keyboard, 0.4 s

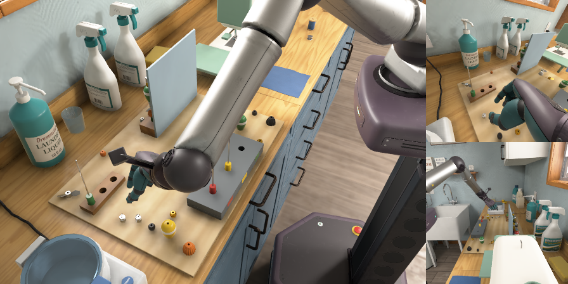R -169 616 486, -48 87 -8, -16 1 99, 12, tips 15 28 125, 15 66 125, 7 44 74, -10 40 66, -21 39 60. Base. Camera 1608, 0 70 72, 100 0 0

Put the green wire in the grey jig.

> a50 f22 w21 e1 x1
